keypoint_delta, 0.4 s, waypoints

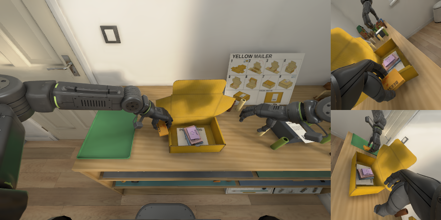R 321 390 269, -11 99 9, -76 -14 64, 55, tips 12 6 104, 17 73 105, 4 73 105, -10 74 102, -23 75 91. L -15 463 306, -1 100 -1, -98 -1 -22, 36, tips 13 -16 104, 17 -64 105, 3 -64 105, -10 -63 102, -23 -61 92. Base. Head 0 49. Camera 583, 0 75 66, 100 0 0

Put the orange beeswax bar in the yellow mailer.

R500500500504500498497499503t500500500i500500500m500500500r500500500l500501500 L632508513517500504489499496t500487498i500508499m500503500r500502500l500500500 B500500500 E500499
